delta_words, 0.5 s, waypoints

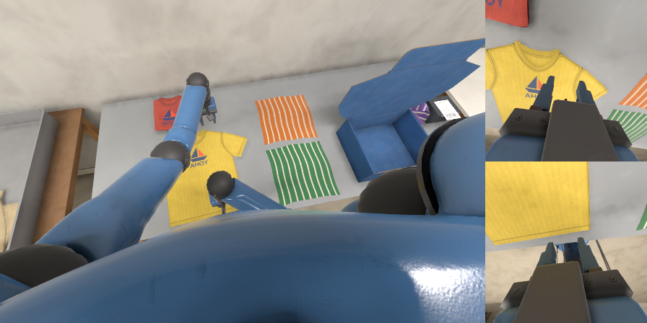R -62 750 160, 0 100 0, 97 0 25, 45. L -159 750 533, 0 100 0, 97 0 25, 45. Base. Camera 1673, 0 92 40, 100 0 0

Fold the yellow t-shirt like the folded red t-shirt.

R right 1 down 82 near 1 L right 1 down 82 near 1 tipaway 0 B500500500
